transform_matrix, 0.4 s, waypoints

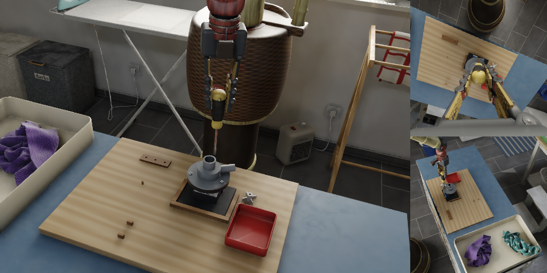R 565 163 296, -3 -1 -100, -50 87 1, 31. Camera 1292 458 759, -74 -33 -59, -44 90 4
matrix: -0.866 -0.498 -0.033 0.565 -0.498 0.867 -0.012 0.163 0.034 0.005 -0.999 0.296; gripper: 0.031

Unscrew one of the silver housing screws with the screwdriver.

matrix: -0.901 0.433 -0.030 0.564 0.433 0.901 0.019 0.159 0.035 0.004 -0.999 0.296; gripper: 0.000
